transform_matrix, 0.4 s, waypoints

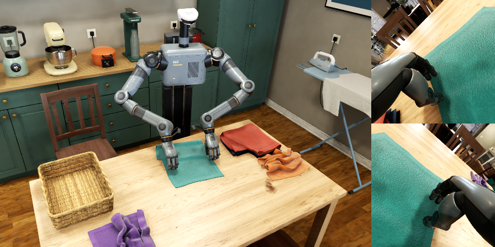R 582 -178 785, 1 -1 -100, 99 12 1, 42, tips 17 17 124, 26 76 125, 6 76 124, -15 76 121. L 549 54 786, 2 0 -100, -99 -11 -2, 42, tips 17 -17 124, 26 -76 125, 6 -76 125, -15 -76 121. Base. Camera 1930 -471 1915, -82 22 -53, 24 97 3
right matrix: -0.121 0.993 0.009 0.582 0.993 0.121 -0.009 -0.178 -0.010 0.008 -1.000 0.785; gripper: 0.042; thumb: 0.017 0.017 0.124; index: 0.026 0.076 0.125; middle: 0.006 0.076 0.124; ring: -0.015 0.076 0.121
left matrix: 0.115 -0.993 0.021 0.549 -0.993 -0.115 0.002 0.054 0.001 -0.021 -1.000 0.786; gripper: 0.042; thumb: 0.017 -0.017 0.124; index: 0.026 -0.076 0.125; middle: 0.006 -0.076 0.125; ring: -0.015 -0.076 0.121
base: 0.000 0.000 0.000

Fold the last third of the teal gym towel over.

right matrix: -0.120 0.993 0.018 0.582 0.993 0.121 -0.011 -0.178 -0.013 0.016 -1.000 0.765; thumb: 0.017 0.017 0.123; middle: 0.006 0.077 0.124
left matrix: 0.109 -0.994 0.011 0.549 -0.994 -0.109 0.002 0.054 -0.001 -0.011 -1.000 0.766; gripper: 0.043; index: 0.026 -0.077 0.124; middle: 0.006 -0.077 0.125
